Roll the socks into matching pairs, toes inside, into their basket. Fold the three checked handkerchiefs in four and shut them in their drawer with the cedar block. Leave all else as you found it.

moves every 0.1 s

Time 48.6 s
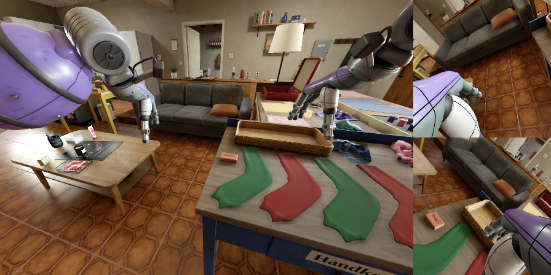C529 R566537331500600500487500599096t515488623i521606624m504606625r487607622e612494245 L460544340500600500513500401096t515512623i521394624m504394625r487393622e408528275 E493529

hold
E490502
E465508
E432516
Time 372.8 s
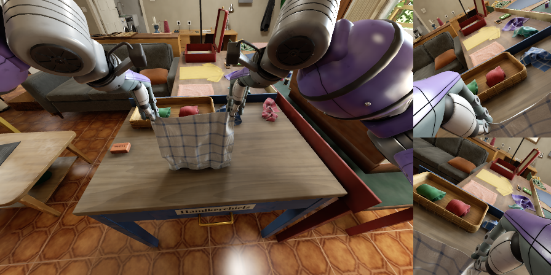C545 R518557331486599499491500600000t514543624i523550626m504549626r488547622e592544291 L465557326514599501509500400000t514459625i522451625m504452626r488453622e393509264 E495545

R499509513 L499509513
R499509514 L499508514
R499509514 L499508514
R499508514 L499509514
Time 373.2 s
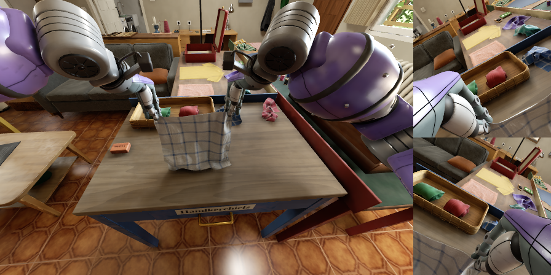C545 R517561337486599498491500600000t514543624i523550626m504549626r488547622e591546291 L464560332514599501509500400000t513459625i522451625m504452626r488453622e395511267 E495545

R499508514 L499509514
R499508514 L498508514
R499509514 L498509514
R498509514 L499509514e504501505
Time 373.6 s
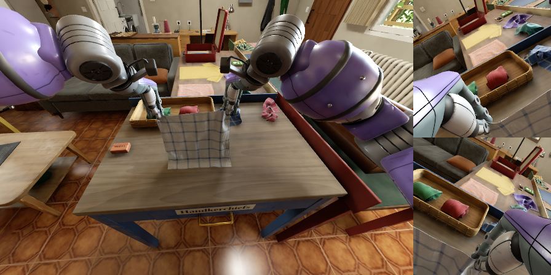C545 R517564343486599498491500600000t514543624i523550626m504550626r488547622e590548292 L463564338514599501509500400000t513459625i522451625m504452626r488453622e397513269 E495545

R499510514 L499510514
R499510515 L499510515
R499511516 L499511516
R498511516 L499511516
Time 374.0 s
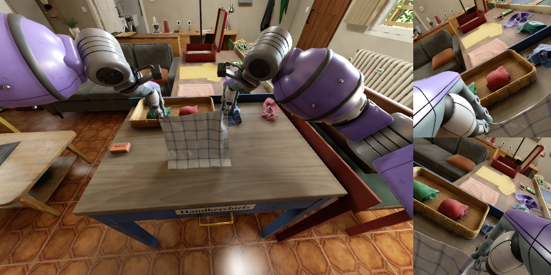C545 R516568349486599498491500600000t514543624i523550626m504550626r488547622e587550292 L463568344514599501509500400000t513459625i522451625m504452626r488453622e399515272 E495545

R499512515 L498512516
R499512515 L498511515
R499512516 L499511515
R498511516 L499511515
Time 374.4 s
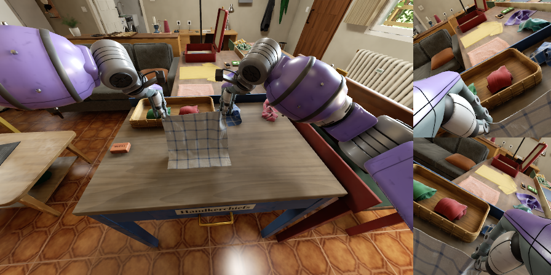C545 R516574356486599498491501600000t514543624i523550626m504550626r488547622e585552293 L462574352514599501509500400000t513459625i522451625m504452626r488453622e402518276 E495545

R498511515 L499511515
R499511514 L498511515
R499510513 L499510514e507503506
R499510513 L499511513e507502506
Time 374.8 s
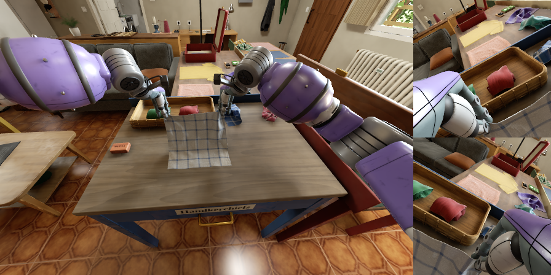C545 R515578362486599498491500600000t514543624i523550626m504550626r488547622e582553294 L462578358514599501509500400000t513459625i522451625m504452626r488453622e405520279 E495545

R499510514 L499510514
R499511514 L499511514
R499510514 L499510514
R499510513 L499510512
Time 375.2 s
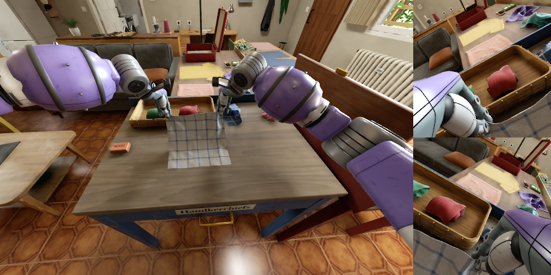C545 R515583368486599498491500600000t514543624i523550626m504550626r488547622e578554296 L461583364514599501509500400000t513459625i522451625m504452626r488453622e408522282 E495545

R500506508 L499506508
hold
R500500499
hold
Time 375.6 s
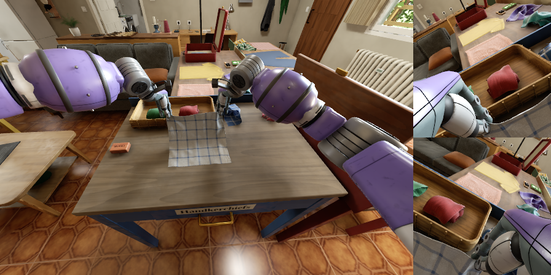C545 R515584370486599499491500600000t514543624i523550626m504550626r488547622e577555296 L461584366514599501509500400000t513459625i522451625m504452626r488453622e410524283 E495545

hold
hold
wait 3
R501502495503500500500 L501502494503500500500
R502504489505500500500 L502503489505500500500
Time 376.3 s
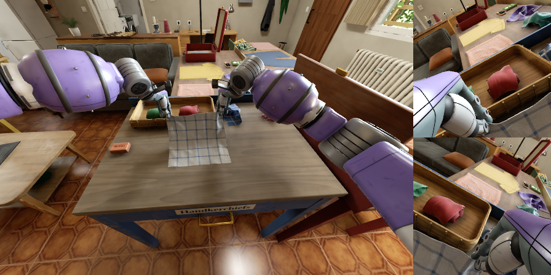C545 R515584370486599500491499600000t514543624i523550626m504550626r488547622e578555295 L461585365514599503509502400000t513459625i522451625m504452626r488453622e409524282 E495545

R502505486506500500500 L502504486506500501500
R502504487506500500500 L502504486506500501500
R503504487506500501500 L502505486506500500500
R502505486506500501500 L503505487506501500500e490502492
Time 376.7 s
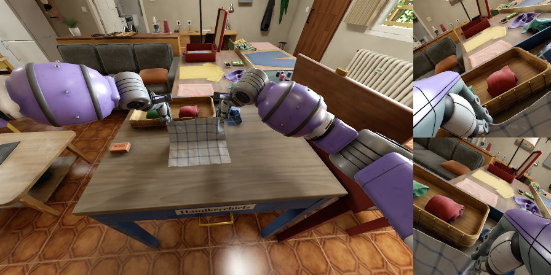C545 R516586364485598510491489599000t514543624i523550626m504550626r488547622e584559291 L462586359513598512509511401000t513459625i522451625m504452626r488453622e404525279 E495545

R502505486506500501500 L503505487506501500500
R502506486506500500500 L502506486506500501500
R502507486505500500500 L501507486505500501500
R501507486505500501500 L502507486505500500500
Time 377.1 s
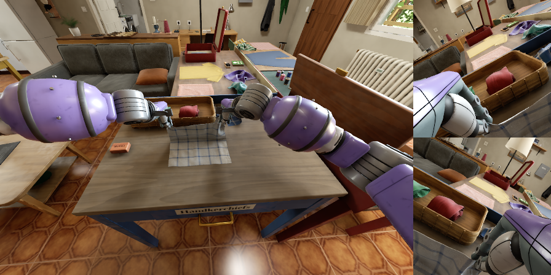C545 R517588359485597518492481598000t514543624i523550626m504550626r488547622e589563286 L463588355512597520508519402000t513459625i522451625m504452626r488453622e400528276 E495545

R501506487506500501500 L502506487506500500500
R502506487506500500500 L502507486506500500500
R502507486505499500500 L502507486505500501500
R502507487505500500500 L502507487505500501500e495507495
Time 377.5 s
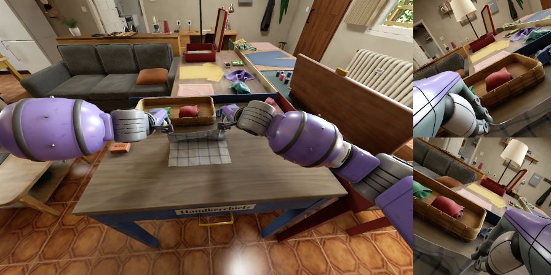C545 R517591353484595527491472596000t513543624i523550626m504550626r488547622e593566281 L464591348512595529508528404000t513459625i522451625m504452626r488453622e397532273 E495545

R501509487506500501500 L502509487506500500500e496509495
R501510487506500501500 L501510487506500500500e496511495
R501511487505500500500 L501511487505500501500e497512496
R501511487505500500500 L501510487505500501500e498512496
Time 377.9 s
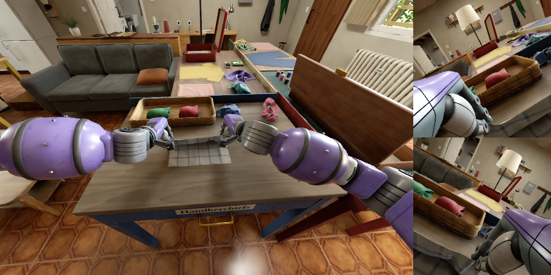C545 R518595347483592535492464593000t513543624i523550626m504550626r488547622e596570276 L464595343511592537508536407000t513459625i522451625m504452626r488453622e396537271 E495545

R502511487506500501500 L501511487506500500500e498514495
R502511487506500501500 L502511487506500500500e499514496
R501511488505500500500 L501511488506500501500e500513497
R501511488505500500500 L501511488505500501500
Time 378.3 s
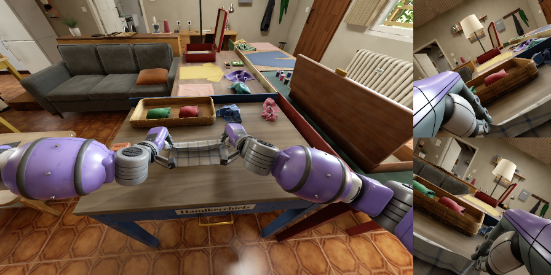C545 R518600342482589542492456589000t513543624i523550626m504549626r488547622e599574270 L465600338510589545508545411000t513459625i522451625m504452626r488453622e395543269 E495545

R501511488505500500500 L501511488505500500500
R501511488505500501500 L501511488504500500500
R501511489504500501500 L501511489504500500500
R501511489504500500500 L501512489504500500500
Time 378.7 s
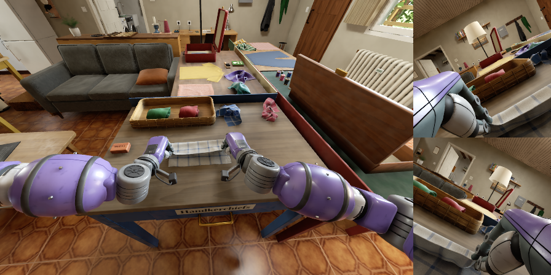C545 R519605337481585549493450586000t513542624i523550626m504549626r488547622e600577264 L465605333510586551508550414000t513459625i522452625m504452626r488453622e395548267 E495545

R501511489504500500500e503504491 L501512489504500501500
R501510490503500500500 L501510490503500501500
R500507493502500500500 L501507493502500500500
hold
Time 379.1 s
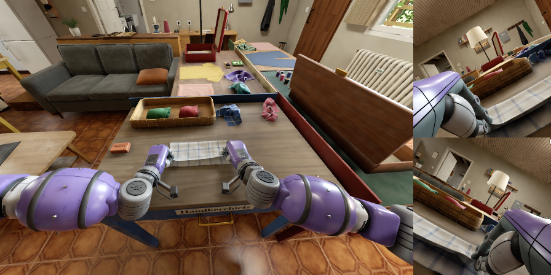C545 R519609333482583553493445583000t513542624i523550625m504549626r488547622e601579260 L466609329509583555507554416000t513459625i522452625m504452626r488453622e395553266 E495545

hold
hold
hold
R501502501 L500502501
R501505502 L500505502
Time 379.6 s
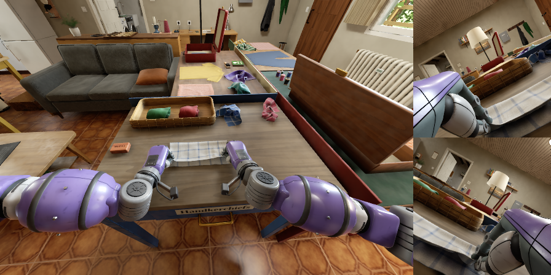C545 R519609333482583553493445583000t513542624i523550625m504549626r488547622e601579260 L466609329509583555507554416000t513459625i522452625m504452626r488453622e395553266 E495545

R501506502 L500506502
R501505502 L500505502e502499503
R501504501 L500503501
hold
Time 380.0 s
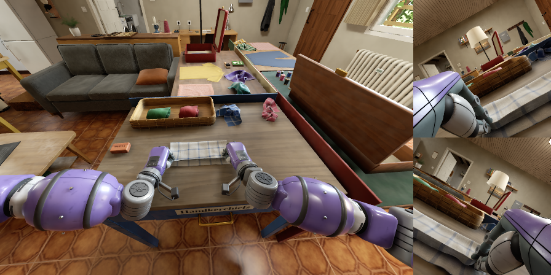C545 R520611334482583553493445583000t513542624i523550625m504549626r488547622e601580260 L466611330510583555507555416000t513459625i522452625m504452626r488453622e396553267 E495545

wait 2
Rt503515494i497491496m500496498r499502500 Lt503484494i498508497m500505497r500498500
R500499500t502503497i498501499m500505499r499508500 L500500499t502496497i499497500m500495498r499491501
Rt502489500i499513500m500514500r499518500 Lt502509500i500486501m500488499r499484501
Rt502485500i500517501m500517500r500515500 Lt502514500i500482501m501483500r499480501
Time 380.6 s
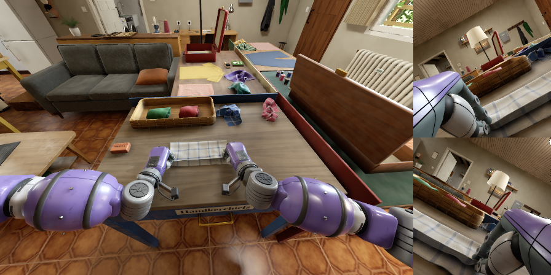C545 R520611334482583553493445583000t513540624i521551626m504555625r487554622e601580260 L466611330510583555507554416000t513461624i521448626m504447625r487446622e396553267 E495545

Rt503484501i499520500m500514500r501509499 Lt502516500i500487498m501484500r501487500
Rt501491500i499511499m500507500r501507500 Lt500509500i500490499m500491500r501493499
Rt500497500i499503499 Lt500503500
hold
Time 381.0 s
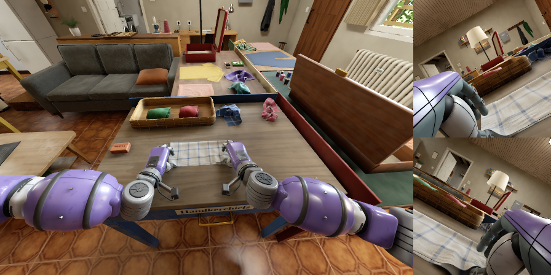C545 R520611334482583553493445583026t515527624i521569625m504568625r488567622e601580260 L466611330509583555507555416025t515473624i521433625m504432625r488432622e396553267 E495545

Li500500501
R501500499 L500500500
L500499500i500501500
Lt500501500
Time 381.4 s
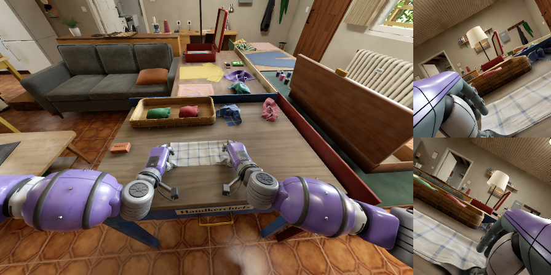C545 R520611334482583553493445583026t515527624i521568625m504568625r488568622e601580260 L466611329509583555507554416026t515473624i521433626m504432625r488432622e396553267 E495545

R500499500 L499499499
hold
R501499497 L499499497
R503499494 L499499494
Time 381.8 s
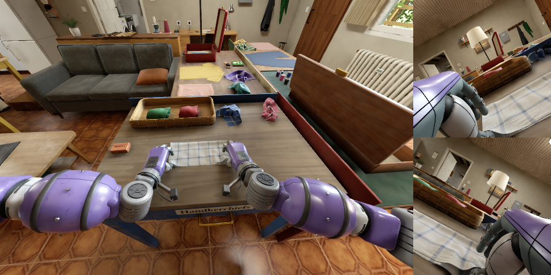C545 R520611333482583553493445583027t515526624i521568625m504568625r488568622e601579259 L465610328510583555507554416026t515474624i521433625m504432625r488432622e395553266 E495545

R504498492 L498499492
R503498492 L498499491
R503499492 L498498491
R504499491 L498498491
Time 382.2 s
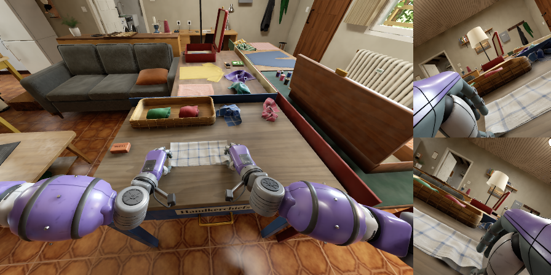C545 R522610329482583553493445583027t515526624i521568625m504568625r488568622e603579257 L464610325510583555507555416026t515474624i521433625m504432625r488432622e394553264 E495545

R504498491 L498499491
R503498492 L498499491
R505494494498500500500 L495494493498500500500
R510486497494500500500 L491486495494500500500e490482494
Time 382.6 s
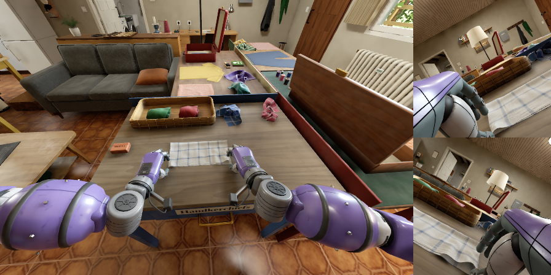C545 R523609326482584552493446584027t515526624i521568625m504568625r488568622e606577255 L463609321509584554507554416026t515474624i521433625m504432625r488432622e392553262 E495545

R512479498491500499500 L489480496491500499500
R512478498489500499500 L489478497490500499500
R512479499489500499500 L488478497490500499500
R512479499490500499500e511474508 L488478496490500499500
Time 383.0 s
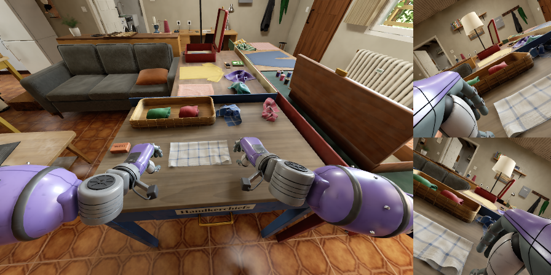C545 R529599325483591537492461592027t515526624i521568625m504568625r488568622e611568258 L458599319511591540508539408026t515474624i521433625m504432625r488432622e386543257 E495545

R510483499492500499500 L491483497492500500500
R504492499 L496492499496500500500
R501498500
hold
R500500500
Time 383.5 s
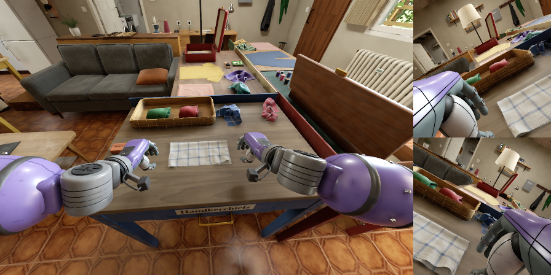C545 R531595325483593532492466594027t515526624i521568625m504568625r488568622e613562260 L456595318511593535508534406026t515474624i521433625m504432625r488432622e384538254 E495545

R503500506500497499500t500499500i500501500m500501500r500502500 L498497502499501499500t500503500i500496500m500497500r500497500
R508498518499490497500 L495491506498504497500
R511497527499486496500r500501500 L492486509498506495500r500497500
R513496530500485496500t500499500 L492485509498506495500
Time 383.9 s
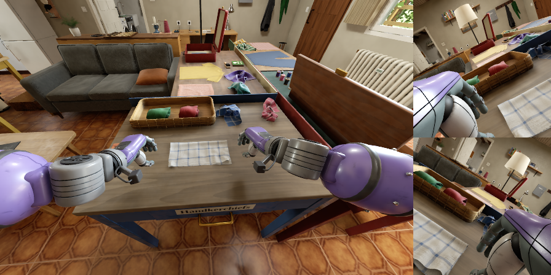C545 R533595329483594530482467593028t515525624i521568625m504568625r488570622e615558260 L455593320515593533506532406032t515477624i521430625m504430625r487429622e382535250 E495545

R513496530500485497500 L492485509498506495500
R513495530499485497500 L492485509498507494500
R513496529499485496500 L492485509498507494500
R513496529500485496500 L492485509498506495500
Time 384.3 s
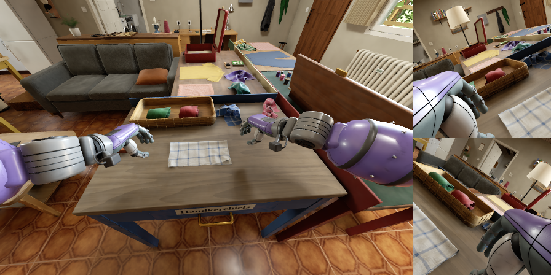C545 R539593344482595524457471585029t515525624i521569625m504569625r488569622e616552262 L451586324527592527498529404033t515477624i521429625m504429625r487429622e379532243 E495545

R513496530500485496500 L492485510497506495500e497488493
R512496529499485496500 L492486509497506495500
R509497527501485495500 L493486508498505494500
R504500523505486493500 L495488506498504494500
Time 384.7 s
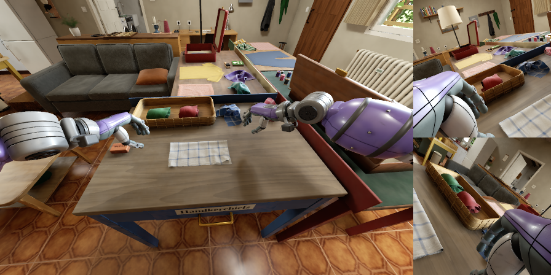C545 R544592355483596520440474575029t515525624i521569625m504569625r488569622e612549270 L449580327535591522492526404033t515477624i521429625m504429625r487429622e378528240 E495545

R501504519508487492500 L496490504497503494500
R500505519509487492500 L497491504497503494500
R500505519509487493500 L497491504498503494500
R500505519508487492500 L497491503498503494500
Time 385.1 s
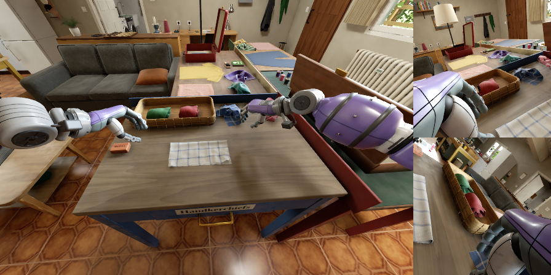C545 R545593365489595529422474556029t515525624i521569625m504569625r488569622e607551275 L448575329545588516489523403033t515477624i521429625m504429625r487429622e378526239 E495545

R501505519509487492500e487502514 L497490504498503493500
R501504519509487492500 L497491504497503493500
R501504519509487492500 L497491504497503494500
R500505519509488492500 L498491503497503494500
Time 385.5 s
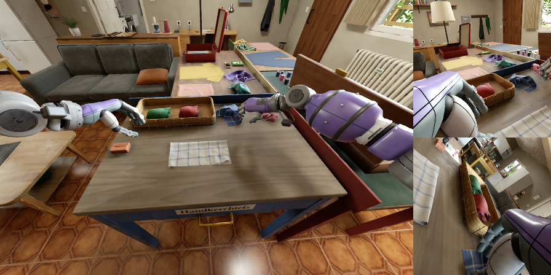C545 R545595374493592540409478536029t515525624i521569625m504569625r488569622e601553281 L447571331554583510487520403033t515477624i521429625m504429625r487429622e378525239 E495545

R501505520508488492500 L498491504498503494500e501498502
R501505520508487492500 L497491504498503494500
R501504520509487492500 L497490504498503494500
R501505519509487492500 L497491503497503493500
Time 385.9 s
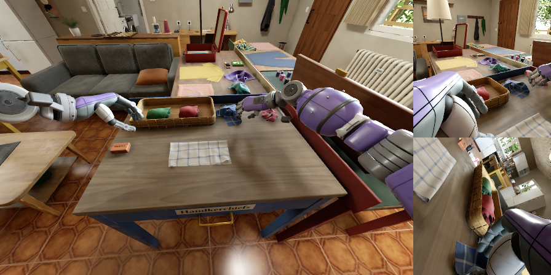C545 R546597383495587550402486516029t515525624i521569625m504569625r488569622e592555287 L446566332562578505484518403033t515477624i521429625m504429625r487429622e378525240 E495545

R501503514507490494500 L498493502498503495500
R500501507
L500499500
hold
